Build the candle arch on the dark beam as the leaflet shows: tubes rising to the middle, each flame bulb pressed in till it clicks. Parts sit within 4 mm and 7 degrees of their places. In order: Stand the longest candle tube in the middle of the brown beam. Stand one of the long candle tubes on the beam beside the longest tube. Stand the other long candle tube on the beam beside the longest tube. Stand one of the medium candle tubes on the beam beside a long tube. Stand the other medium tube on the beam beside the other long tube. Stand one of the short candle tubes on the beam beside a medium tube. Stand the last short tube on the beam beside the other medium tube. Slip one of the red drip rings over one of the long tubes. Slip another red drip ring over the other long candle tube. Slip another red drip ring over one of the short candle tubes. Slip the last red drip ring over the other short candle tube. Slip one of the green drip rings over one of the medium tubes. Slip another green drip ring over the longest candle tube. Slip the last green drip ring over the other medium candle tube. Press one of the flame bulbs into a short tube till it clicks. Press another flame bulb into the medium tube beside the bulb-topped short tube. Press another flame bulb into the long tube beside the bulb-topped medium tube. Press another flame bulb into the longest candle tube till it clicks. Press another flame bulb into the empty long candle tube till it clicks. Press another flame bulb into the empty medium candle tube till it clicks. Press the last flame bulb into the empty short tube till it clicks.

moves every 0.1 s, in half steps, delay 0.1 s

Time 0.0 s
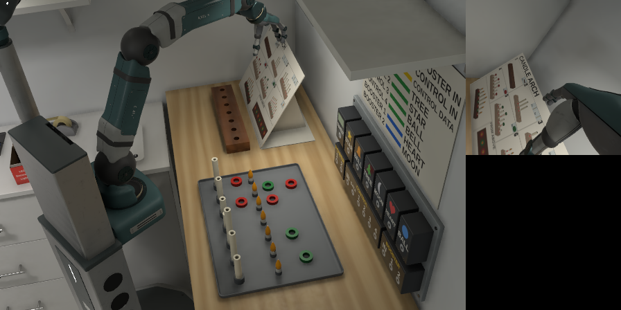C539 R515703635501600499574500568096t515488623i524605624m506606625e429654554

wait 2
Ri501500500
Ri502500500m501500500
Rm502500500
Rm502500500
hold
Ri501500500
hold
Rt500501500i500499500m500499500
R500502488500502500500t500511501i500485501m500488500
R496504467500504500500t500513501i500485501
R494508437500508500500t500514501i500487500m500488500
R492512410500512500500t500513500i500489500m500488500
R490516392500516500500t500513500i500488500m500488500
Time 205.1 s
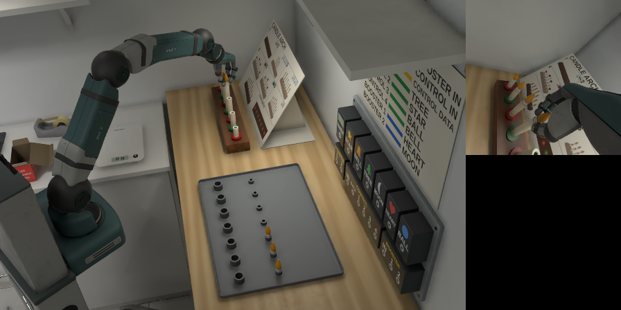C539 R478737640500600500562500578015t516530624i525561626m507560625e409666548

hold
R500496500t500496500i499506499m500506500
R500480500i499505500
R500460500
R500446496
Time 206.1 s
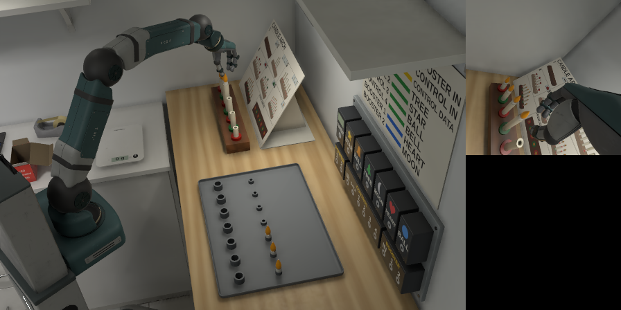C539 R480722629500600500566500575026t515527624i524568626m507567625e405659539

R522504392500516500500
R524510388500518500500
R524516388498518502500
R522520388498518502500
R522524390498518500500
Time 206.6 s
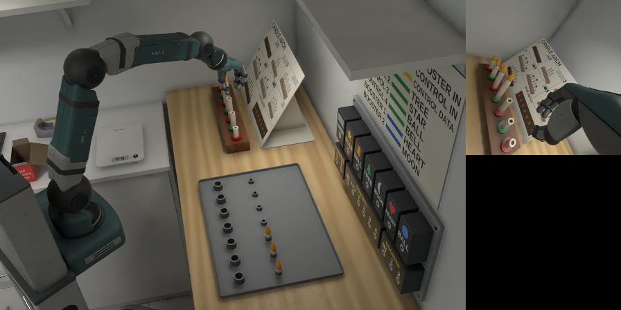C539 R485725601500600500577500564026t515527624i524568626m507567625e399651524

R524524390498518500500
R524526390498520500500
R524526390500522500500
R522528388500522500500
R524530388498522500500
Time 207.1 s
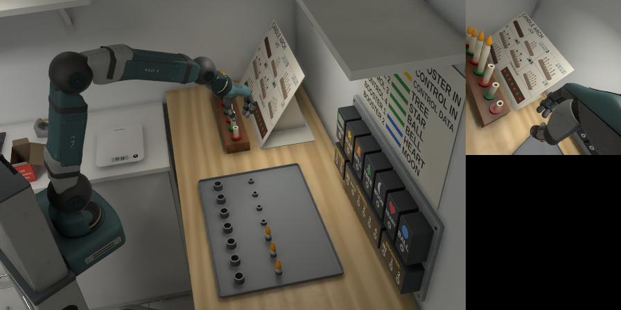C539 R490733571500600501588499547026t515527624i524568626m507567625e394648515

R524530388498522500500
R524532390498522500500
R522532388498524500500
R522532388498524500500
R524534388498524500500
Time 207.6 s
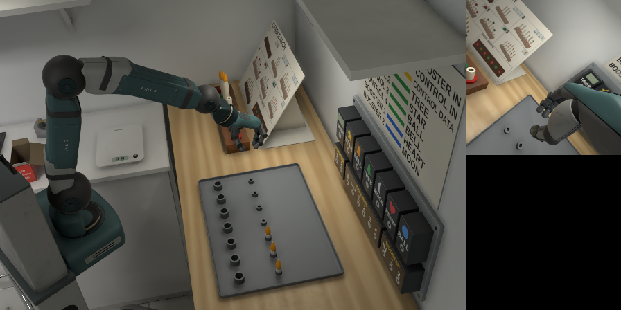C539 R495740546500600501596500529026t515527624i524568626m507567625e393647510

R524534390498524500500
R522536390500524500500
R522536390500524500500
R522538388498524500500
R522538388498524500500
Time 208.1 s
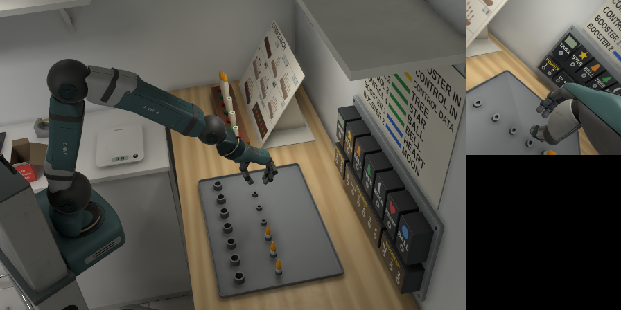C539 R501750516500600500600500506026t515527624i524568626m507567625e398649506

R520540392498522500500
R519540400498520500500
R516538423500516500500
R508534449500510500500
R503520474
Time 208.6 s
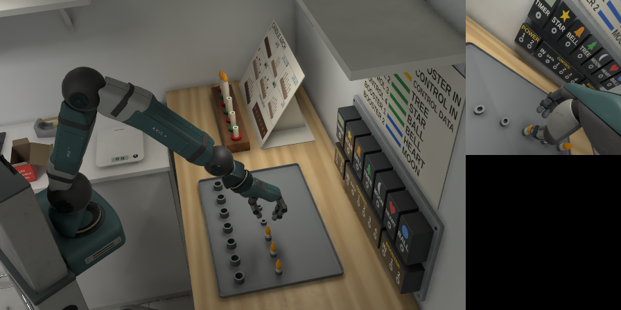C539 R504760497500600500600500491026t515527624i524568626m507567625e407651502

hold
R500500496
hold
R500500498500500500500
hold
R500512498
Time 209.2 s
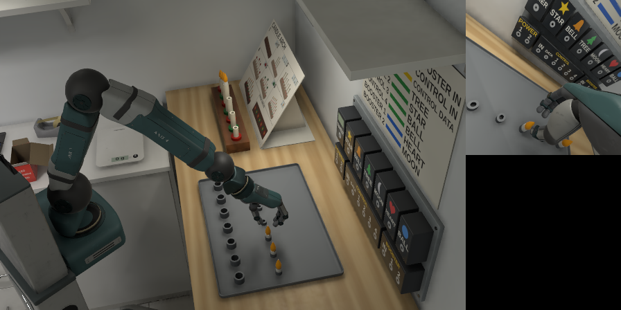C539 R504760496500600500600500491026t515527624i524568626m507567625e407652501

R500534498
R500552498t500504501i500494500m499496501
R502556500
R500544500t500504500i500494500m500495500
R500522500t500506500i500494500m500494500
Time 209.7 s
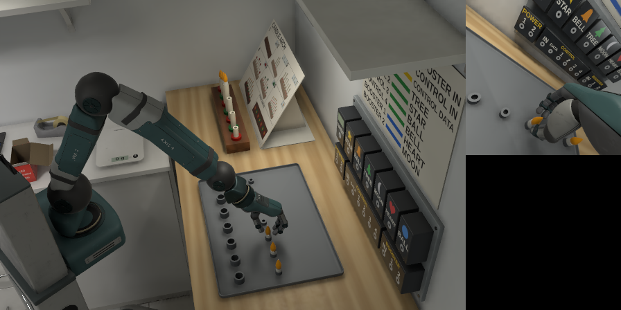C539 R504771496500600500600500491018t516530625i524562626m506564626e415655500

Ri500494500m500494500
Rt500505500m500495500
Rt500501499i500499499m500500499
R500490500t500501499
R500474502
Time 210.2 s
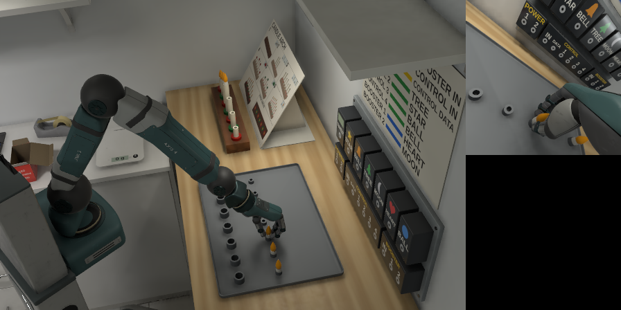C539 R504772496500600500600500491010t515533625i524558626m506558625e415655500

R498458514500498500500
R494448535500492500500
R488444561500486500500
R483446585500482500500
R482452598500478500500
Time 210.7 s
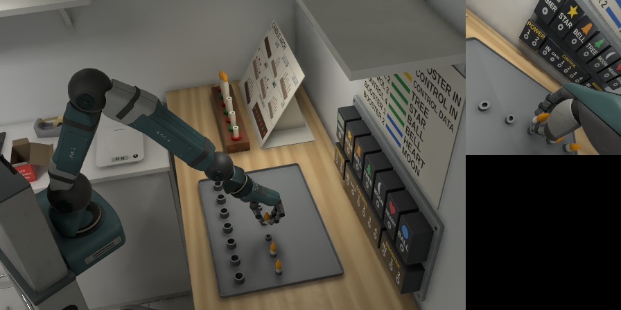C539 R502759507500600500600500500011t515533624i524559625m506559625e405651504

R481458604500478500500
R480462608502476500500
R480464612502476500500
R480466612502476502500i499498500
R480468612500476502500
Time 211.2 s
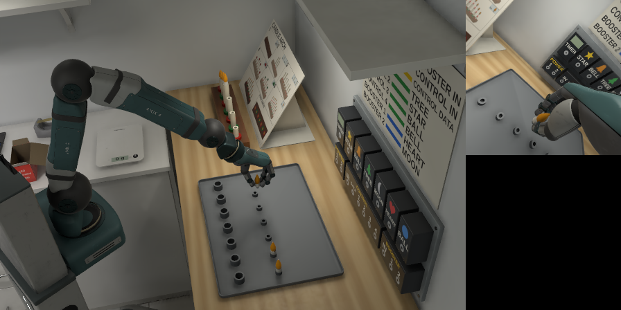C539 R497749534500600500598500521011t515533624i524559625m506559625e397648509

R480468614500474500500t501501500
R478470616502476500500
R478470616502476500500
R478472614502476500500
R478474616502476500500t500502499
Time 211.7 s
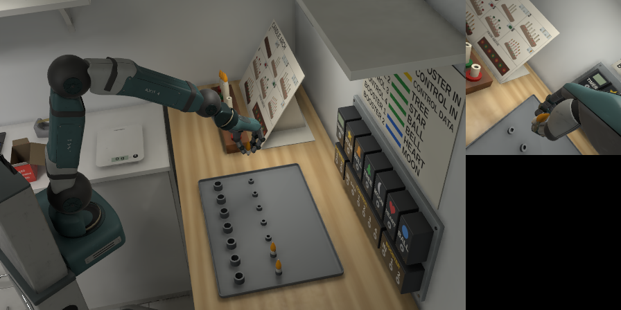C539 R493741559500600499592500540011t516532625i523558626m506559625e396648514

R478476616502478500500
R478478616502478500500
R478478616500478500500
R476480616500478500500
R476480616502480500500
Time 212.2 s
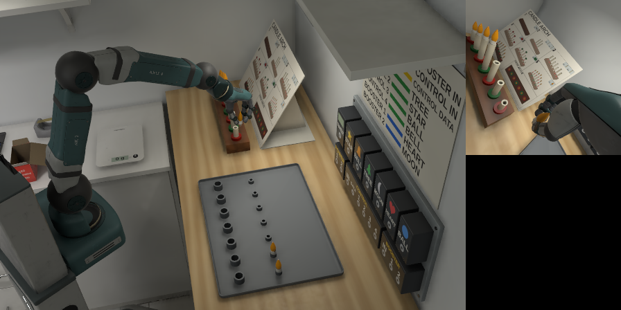C539 R488735588500600499581500558011t515533624i523558626m506559625e399651522

R476484616502482500500
R476488616502482500500
R476494614500482500500
R478500608500484500500
R481508588502488500500
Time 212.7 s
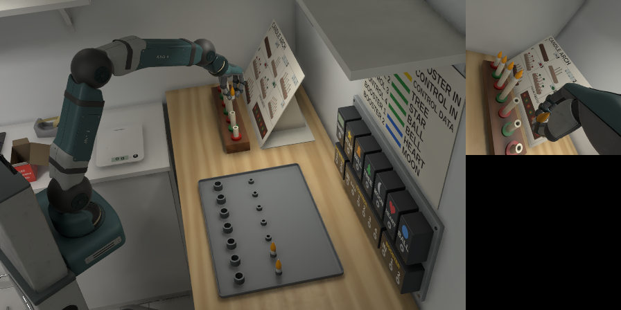C539 R482732617500600499570501571011t515533624i523558626m506559625e405657535

R487518559502492500500
R492516531
R496508514502498498500
hold
hold
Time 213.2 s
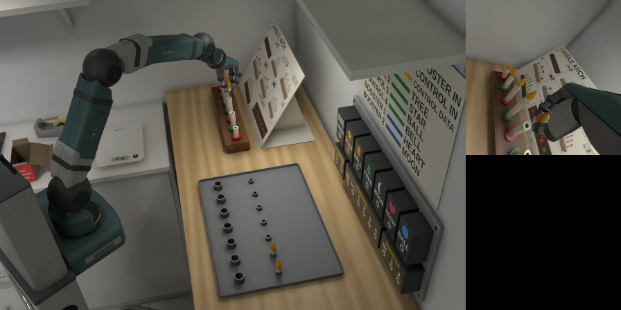C539 R480735628500600500567500575011t515533624i523558626m506559625e406660540

hold
R498512500
R498522500
R500526500
R500524498
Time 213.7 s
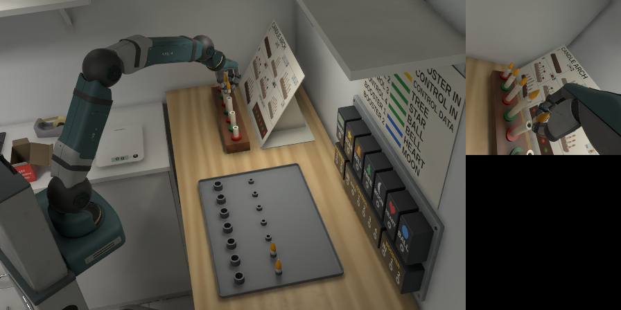C539 R480738628500600500567500575011t515533624i523558626m506559625e407660540

R500520498
R500516500
hold
R500504500
hold
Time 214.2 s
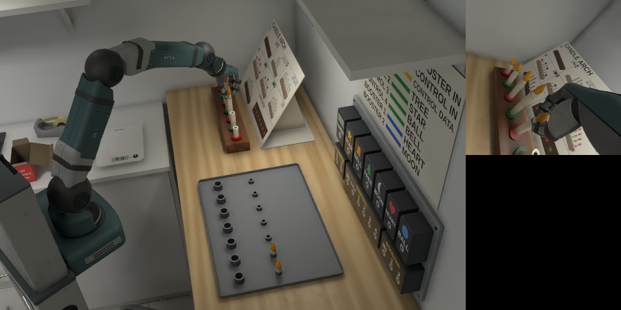C539 R480742628500600500567500575011t515533624i523558626m506559625e407661541

hold
Rt501503500i500498499m500499500
Rt501510498i499494498m500495499
Rt502518494i499490496m499492496
Rt503522491i498488495m499491495
Rt503520492i497487495m499493496
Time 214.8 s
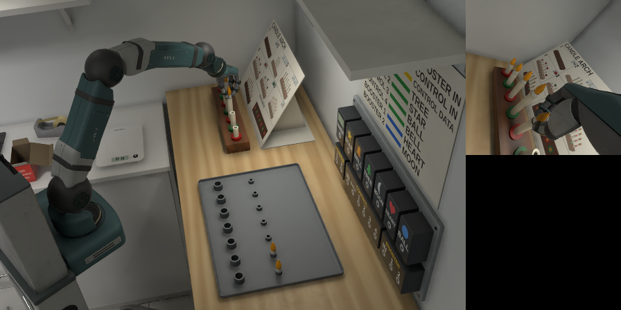C539 R480742628500600500567500575006t515536624i524558625m506555623e407661541

R500506500t503513495i497489496m500496499
R500514500t503512496
R500520500
R500524498t503515495i498488496
R500524498498500502500t503518494i497487495m500495498
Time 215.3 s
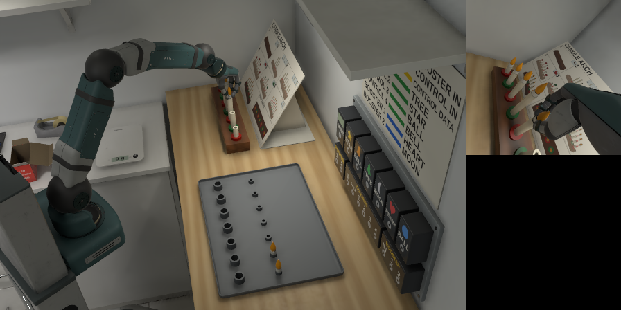C539 R480743628501600501567499575005t515536623i524558625m506554623e408661541

R500520500t503520493i497486495m500494498
R500510500
R500500498i497485494
R500490498m500494497
R500482498
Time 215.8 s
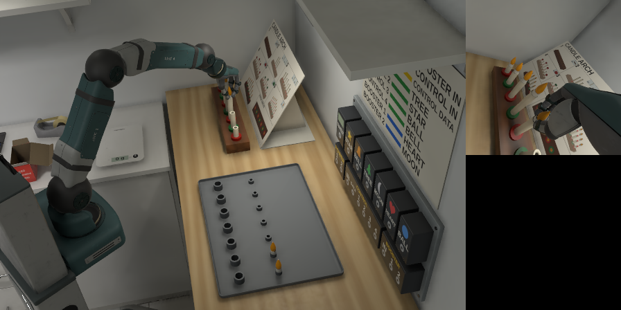C539 R480742628500600500567500575004t515537624i525558626m506554624e408661541

R500484500t503513495i497488495m500497498
Rt503512496
hold
hold
hold
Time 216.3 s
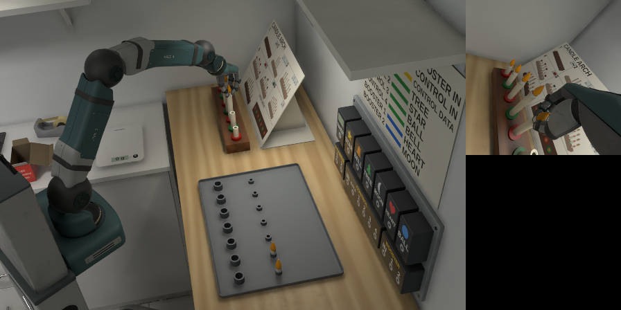C539 R480740628500600500567500575005t515536624i525557625m506554624e407661541

hold
R500510500
R500520500t503510497i497492497m500498499
R500516500t501504499i499497499m500499500
R500506500t500499500i500501500m500501500
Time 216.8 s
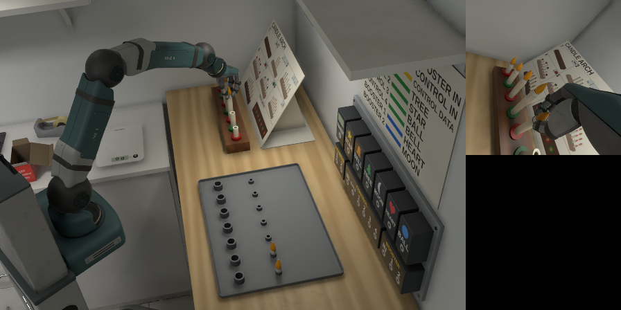C539 R480743628500600500567500575006t515536624i525558625m506555624e408661541

Rt500497500i501503500m500503500
Rt500496500i500504500m500505500
hold
Ri500503500m500504501
Rt500499500i499501500m500503501
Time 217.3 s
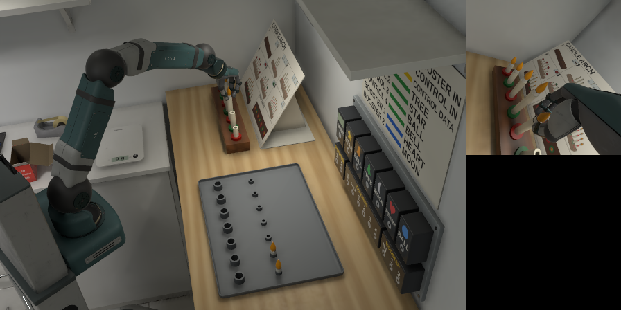C539 R480743628500600500567500575015t515531624i525563626m506560624e408661541

R500496500t500495500i499505500m500507501
R500480500
R500460498
R500446496
R501440490m500501500
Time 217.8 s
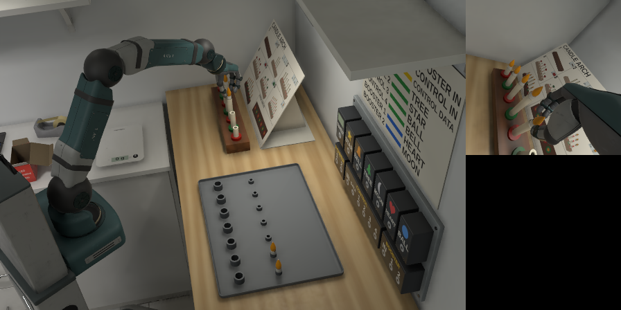C539 R480735627500600500567500575025t515527624i524567626m506567625e406660540

R506448468500504500500
R511462441500510500500
R517478415500514500500
R521490398500516500500
R522500390498518500500
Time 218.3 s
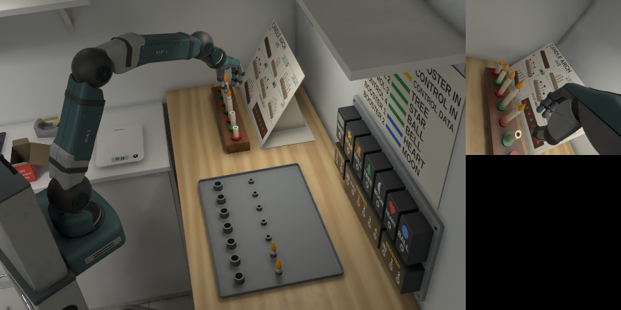C539 R483727611501600501573499568026t515527624i524567626m506567625e401654529

R522506388498518502500
R522510388498520502500
R522514386500520500500
R524518386500520500500
R524520386498522500500
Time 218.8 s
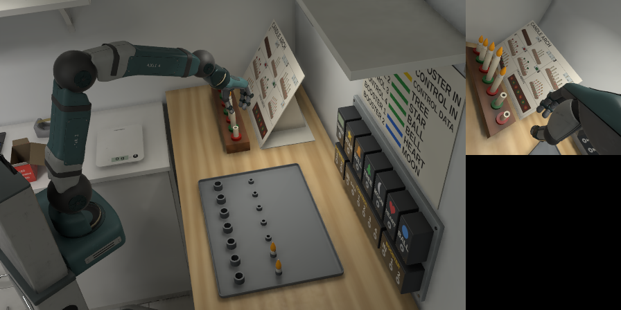C539 R488730582500600501584499554026t515527624i524567626m506567625e395649518

R524522386498522500500
R524522386498522500500
R524524386498524500500
R524526386498524500500
R522526386498524500500
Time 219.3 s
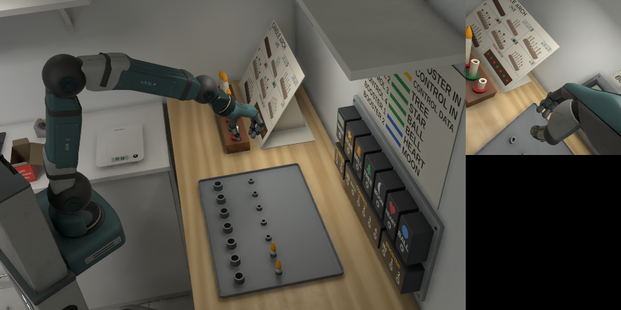C539 R494737551500600501594499534026t515527624i524567626m506567625e393647511

R522526386498524500500
R522528386498524500500
R524528386498526500500
R522530386500526500500
R522530386498524500500
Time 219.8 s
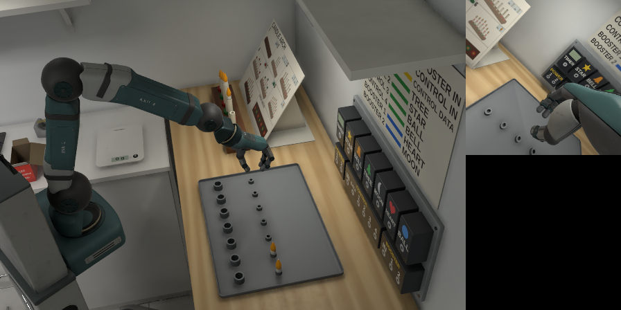C539 R498744526500600501599500514026t515527624i524567626m506567625e394648507

R522532386498524500500
R522532386500524502500
R520534386500524500500
R520534386498524500500
R520536390498522500500
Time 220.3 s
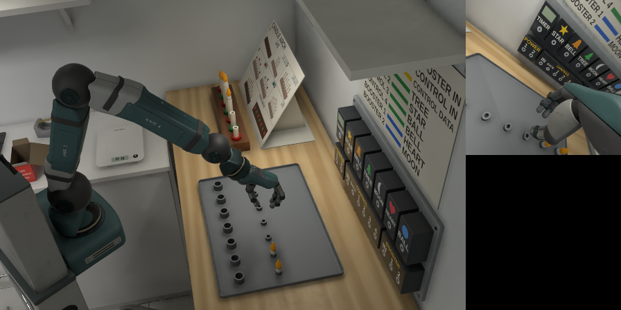C539 R504753496500600501599500490026t515527624i524567626m506567625e402650502

R519538396498520500500
R514538421498514500500
R508532449498510500500
R505520474
hold
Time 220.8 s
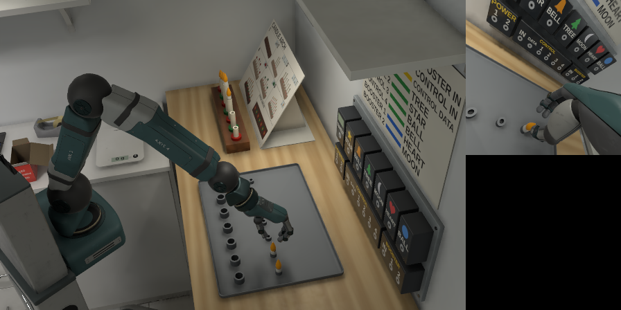C539 R507760482500600500598500481026t515527624i524567626m506567625e410653497

hold
R498500498
hold
hold
R500522500
R500546500t500504500i500494500m500495500
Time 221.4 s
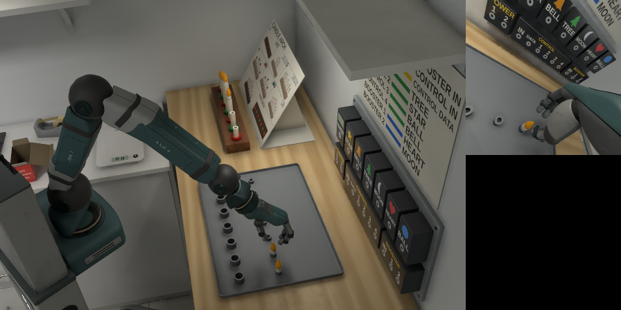C539 R507761481500600500598500481026t515527624i524567626m506567625e411654497

R500558500
R500552500i500494500m500495500
R500532500t500503500i500494500m500495500
Rt500503500i500494500m500495500
Rt500503500m500495500
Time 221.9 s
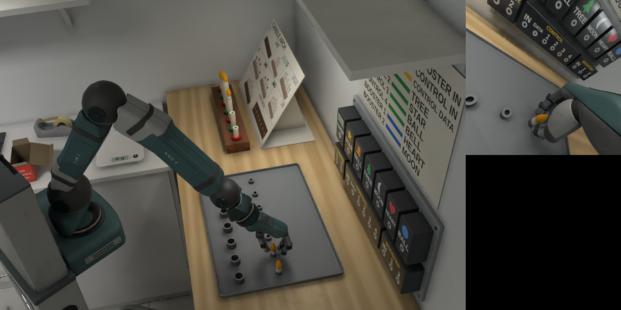C539 R507772481500600500598500481014t515531624i524559626m506560625e417657495

Rt500503500
R500498502t501500500i499498499m500501500
R500486502
R499472506500500500500
R495464524500496500500
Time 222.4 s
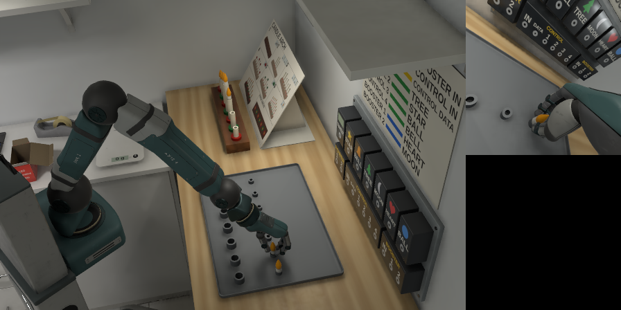C539 R507769482500600500598500481012t515531624i524557625m506559625e415656496

R490462549500490500500t500501500i500499500
R486462577500484500500
R484462597500480500500t500502500m500499500
R481464606500478500500i500498500
R480466610500476500500t500503500m500498500
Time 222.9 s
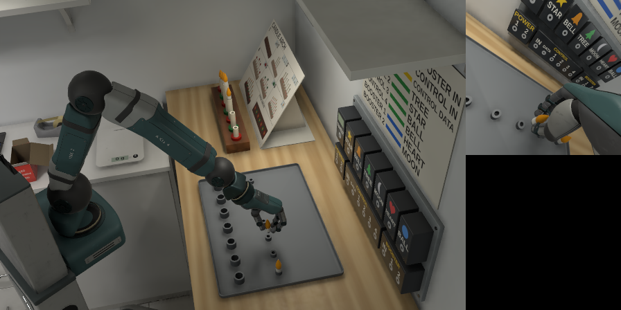C539 R503760501500600500600500495011t515531625i524557626m506558625e406651502

R480468612500476500500t500503499
R480470612502476500500
R480470614502476502500i499497499
R479472616502474500500
R479472616502474500500
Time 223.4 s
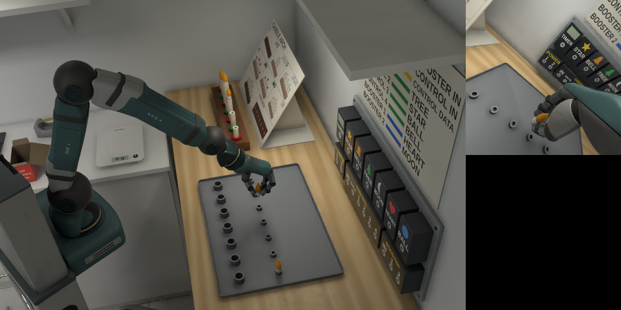C539 R498752529500600500598500517010t515532624i524557626m506557625e399649508

R479472616502474500500
R479474616502476500500
R479474616502476500500
R478476616500476502500
R477476618500476500500
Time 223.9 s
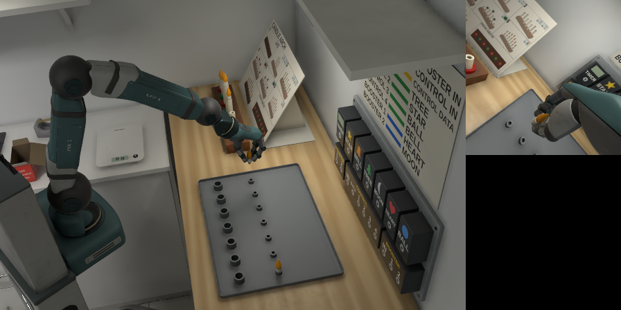C539 R493745554500600500593500537010t514532624i524557626m506557625e397649513

R479478618502476500500
R477480618502478500500
R477480618502478500500
R477482618502478500500
R478486616500478500500
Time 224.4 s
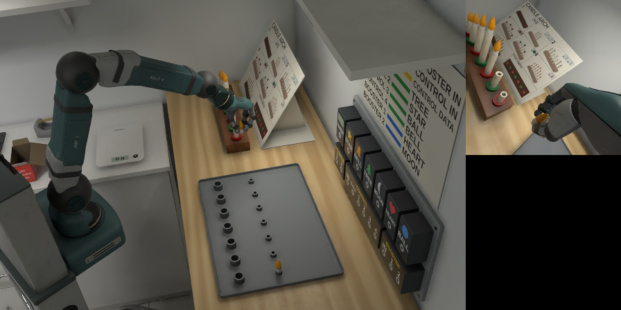C539 R488740583500600500583500555010t514532624i524557626m506557625e400651521

R478490616500480500500
R476496612502482500500
R477502604502484500500
R482512578502488500500
R490520549502492500500
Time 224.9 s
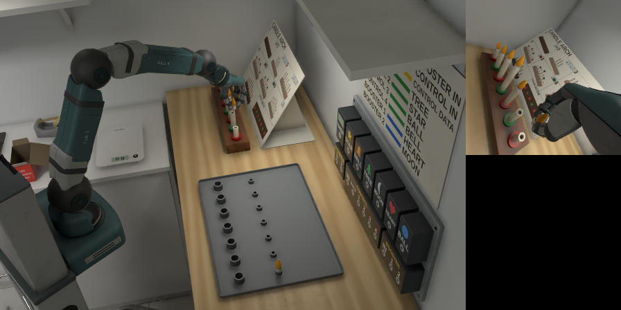C539 R483738611500600499573500569010t514532624i524557626m506557625e404656532

R495516522
hold
R498500502
hold
R500502500
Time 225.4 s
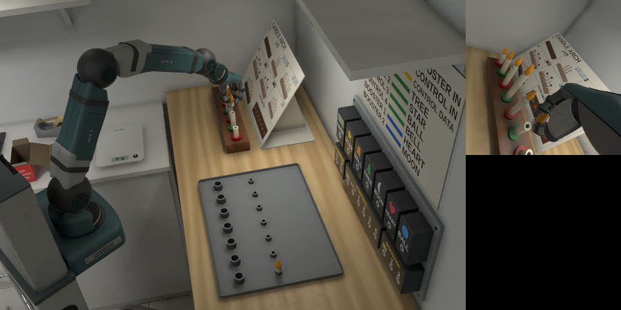C539 R482741615500600500571500570010t514532624i524557626m506557625e405657534

R498510500
R498520498
R498524498500500500500
R500522498
R500518500
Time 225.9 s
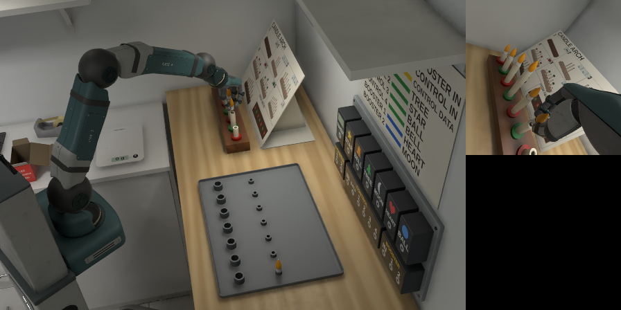C539 R482745615500600500571500570010t514532624i524557626m506557625e406658535

R500516500
R500510500
hold
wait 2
Rt502507498i499495498m500498498
Rt502515496i498491497m500494497
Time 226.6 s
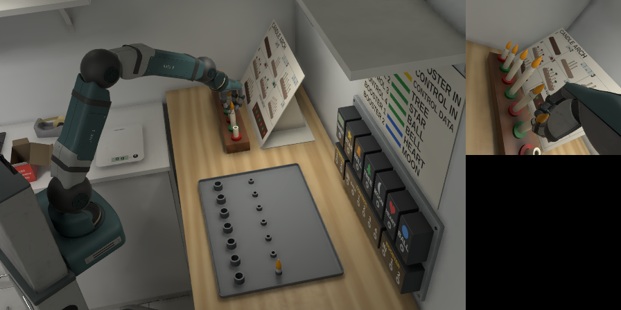C539 R482748615500600500571500570009t515532624i524556626m506556625e407658536

Rt503522492i497488495m499491495
Rt503522492i497487495
R500504500t503518493m500493497
R500510500t503514496i498489496m500496499
R500516500
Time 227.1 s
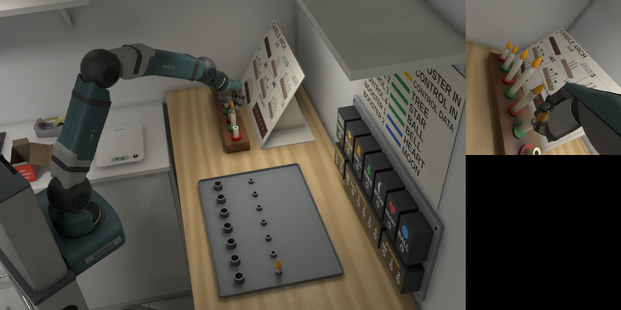C539 R482748615500600500571500570005t514535624i524556626m506554624e407658536

R500522500t503515495i497488496m500495498
R500524500t503518494i497487495m500494498
Rt504520492i496486494m500494497
R498516498t504521492i496485494m499493497
R498506498t503521492i496487495
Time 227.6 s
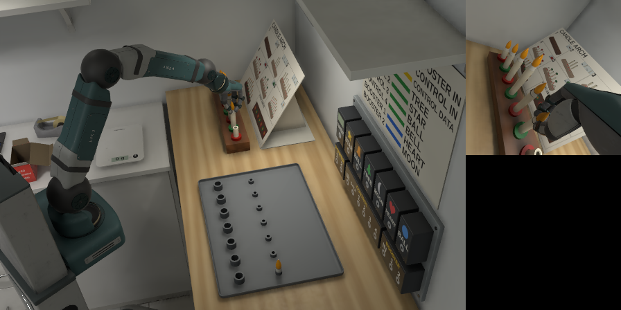C539 R482749615501600501571499570004t514536623i524556626m506553624e407658536

R500494498m500493496
R502486500
R502482498t503517494m500495497
R500488498t502513495i498488495m500497498
hold
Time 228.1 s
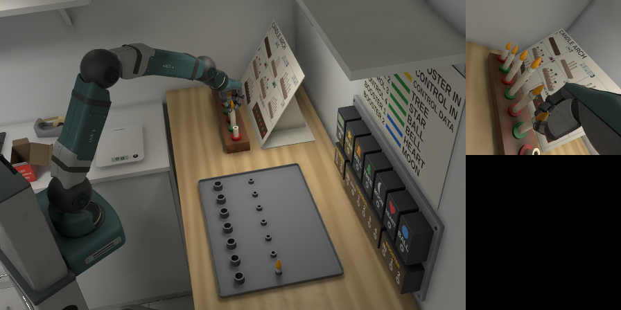C539 R482746615500600500571500570004t515536624i524557626m506553624e406658535

Ri498489496m500496498
Rt502514495
hold
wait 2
R500504500
R500512500
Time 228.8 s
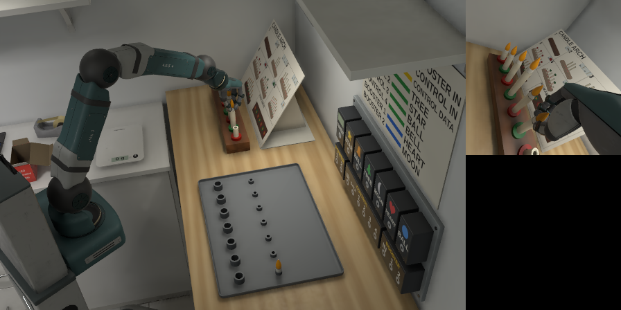C539 R482746615500600500571500570005t514535623i525557626m506553624e406658535

R500518500
R500520500
R500522498
R500526498t502515495i497489496
R500528498t502517494i497488495m499495497
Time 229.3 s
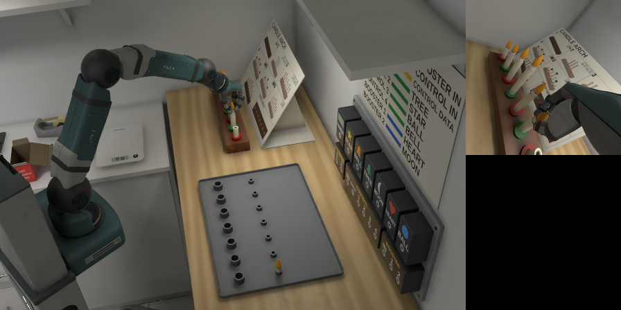C539 R482749615501600501571499570004t514536623i525557626m506553623e407658536

Rt503519493i496487495m499494497
R498514498t504520493i496486495m500494498
R498502500
R500492500
R502480500
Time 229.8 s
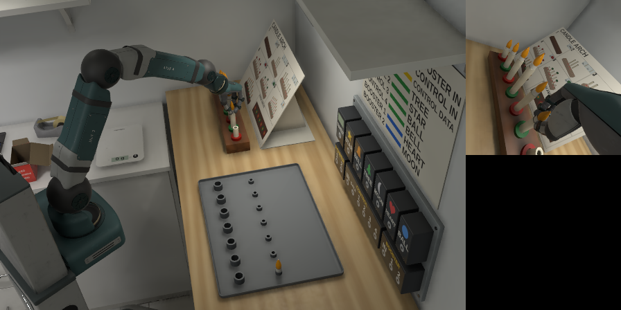C539 R482749615500600500571500570003t514537623i526557626m506552623e407658536

R502476498t503516494i496486495m499495497
R500486498t502512496i496488496m499497498
hold
Rm500497498
hold
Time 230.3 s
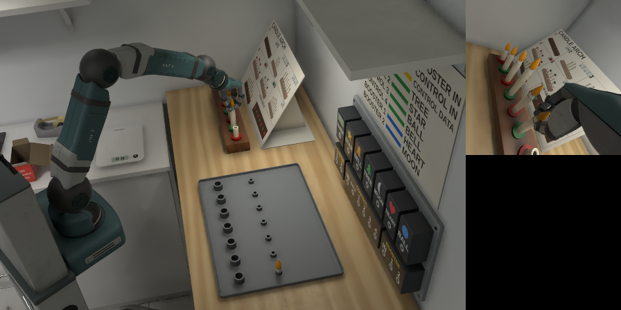C539 R482746615500600500571500570003t513536623i525557627m505552623e406658535

R500506498
R500516498
R500518500t502507498i499494498m500498499
R500510500t499500500i500499500m500499500
Rt500498500i500502500m500502500
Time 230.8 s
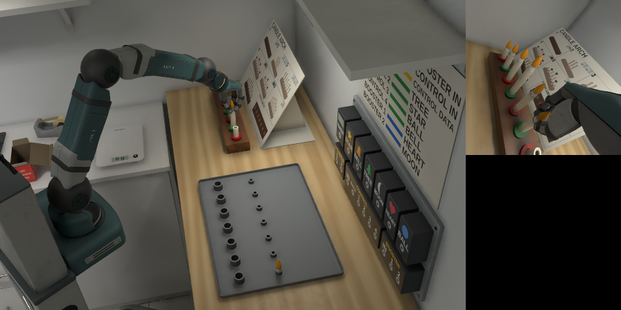C539 R482749615500600500571500570004t513536624i525557627m505552623e407658536

Rt500496500i500504500m500504500
Rt501494500i500510500m500508501
Ri499509499m501510502
Rt501499500i498503498m501507501
Ri499498499
